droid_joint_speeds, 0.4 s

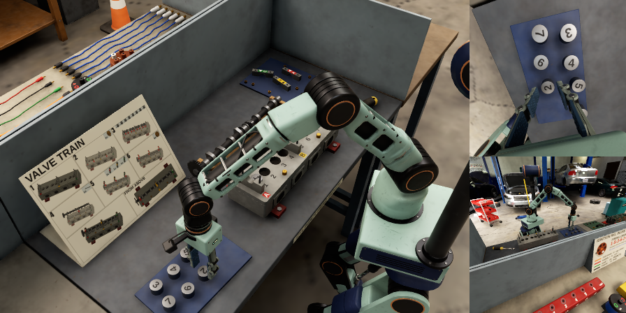R joints -34 39 4 89 -3 53 146, 465 327 61, -1 -1 -100, 95 -30 -1, 46. Torso joints 355. Base. Camera 168 914 1140, 24 -66 -72, -94 -34 0

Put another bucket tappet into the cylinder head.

[-0.01, 0.04, -0.01, 0.01, 0.00, -0.05, 0.00, 0.67, 0.000, 0.000, 0.000, 0.000]
